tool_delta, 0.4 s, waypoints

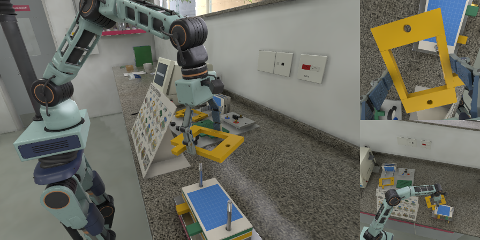R 54 283 491, 12 99 0, -71 9 -70, 109. Base. Camera 498, -3 41 91, 100 7 0

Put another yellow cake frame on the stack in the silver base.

R525636511487492551490 B500500500
